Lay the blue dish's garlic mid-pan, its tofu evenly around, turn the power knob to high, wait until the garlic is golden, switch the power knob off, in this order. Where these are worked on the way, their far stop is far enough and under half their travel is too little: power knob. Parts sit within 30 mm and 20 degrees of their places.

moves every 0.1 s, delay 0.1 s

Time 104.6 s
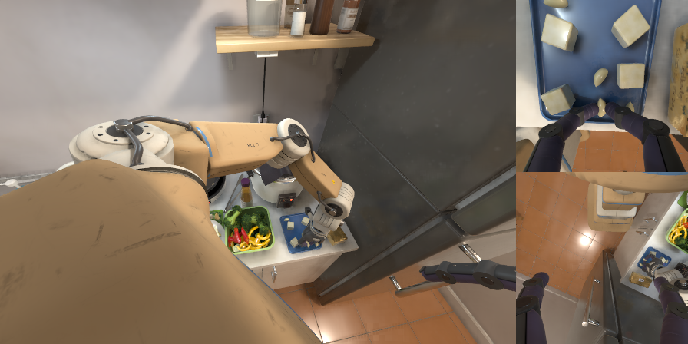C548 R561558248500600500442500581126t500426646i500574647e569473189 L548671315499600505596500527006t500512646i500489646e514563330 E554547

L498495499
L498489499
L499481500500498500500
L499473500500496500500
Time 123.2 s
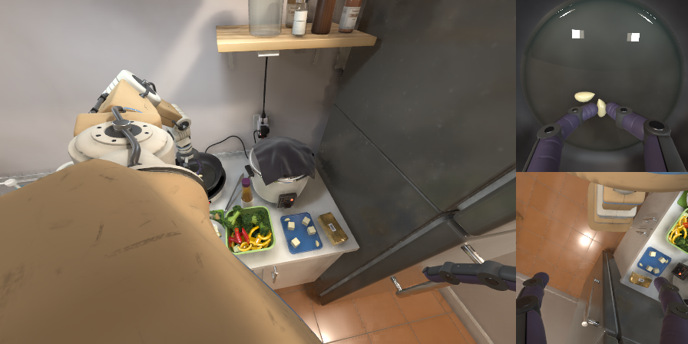C548 R562557247500600500442500581126t500426646i500574647e570473188 L423656392500600500403500474009t500513646i500487646e425546350 E554547

Li500498500
Lt500501500i500498500
Lt500501500
L500497499
L500490498
L501482498
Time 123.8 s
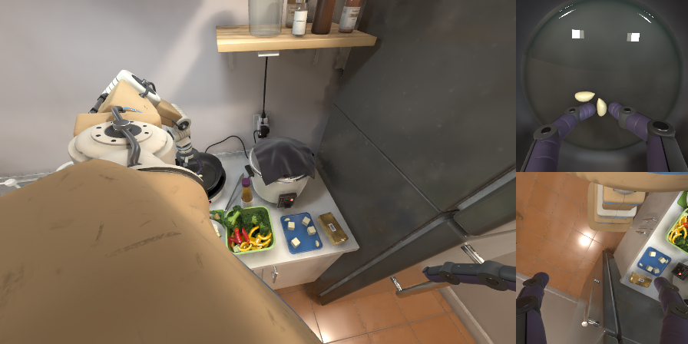C548 R562557247500600500442500581126t500426646i500574647e570473188 L423655392500600500403500474016t500517646i500484646e425546350 E554547

L501473497
L504466494500501500500
L514466484e480490487
Re501498504 L524468474499502500500e481490485
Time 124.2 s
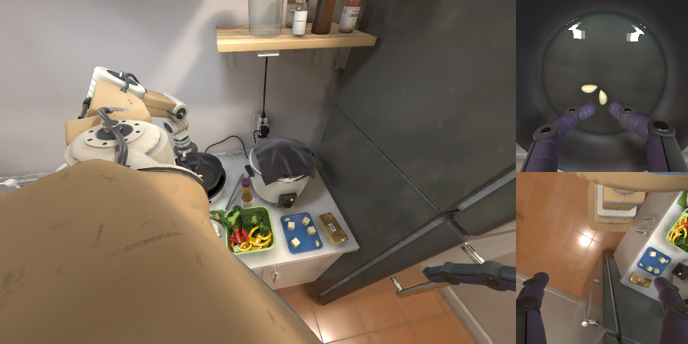C548 R562557247500600500442500581126t500426646i500574647e570473188 L424645391500600501403500475016t500517646i500484646e418543346 E554547

L532477466499502500500
L537487461499502500500
L540491460499502500500
L541491458499502500500
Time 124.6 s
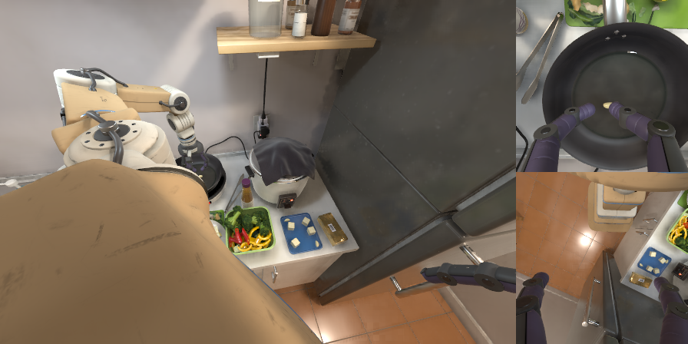C548 R562558247500600500442500581126t500426646i500574647e571473189 L437637379500600501403500477016t500517646i500484646e411540340 E554547

L541492458499502500500
L540493458499502499500
L542493459499502499500
L544494460499502499500
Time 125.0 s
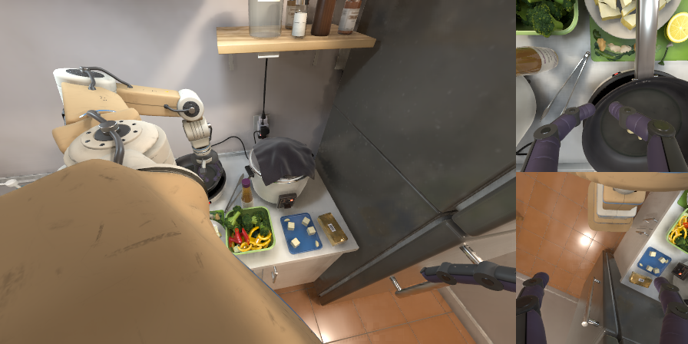C548 R562558247500600500442500581126t500426646i500574647e571473189 L454633362499600501402500481016t500517646i500484646e412540341 E554547

L545495462499502500500
L546497463499502500500
L547498466498502500500
L548499469499502499500
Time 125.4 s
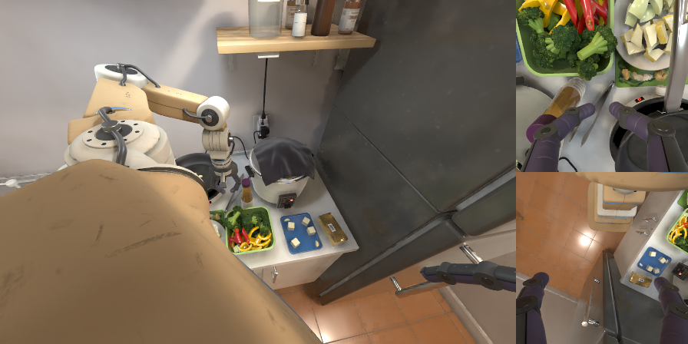C548 R562558247500600500442500581126t500426646i500574647e570473189 L473632347499600501401499484016t500517646i500484646e426541351 E554547

L549500469499503499500e564501519
L549501471e571495512
L550502476500502500500e571495505
L551504477500502500500e568494498
